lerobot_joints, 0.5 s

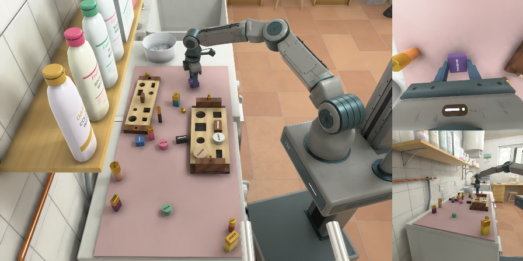R joints -97 -75 -121 62 -61 72 -32, 415 -562 49, 0 0 -100, -3 100 0, 43. Torso joints 583. Base. Camera 692 601 1038, -16 -65 -75, -97 25 -1
{"j1.pos": -97.1, "j2.pos": -74.7, "j3.pos": -120.9, "j4.pos": 62.1, "j5.pos": -60.8, "j6.pos": 71.5, "j7.pos": -31.7, "grip.pos": 39, "t1.pos": 583.2, "forward.pos": 0.0, "left.pos": 0.0, "turn_left.pos": 0.0}

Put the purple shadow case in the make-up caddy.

{"j1.pos": -94.0, "j2.pos": -65.0, "j3.pos": -118.0, "j4.pos": 78.5, "j5.pos": -58.1, "j6.pos": 70.3, "j7.pos": -17.0, "grip.pos": 32, "t1.pos": 583.2, "forward.pos": 0.0, "left.pos": 0.0, "turn_left.pos": 0.0}
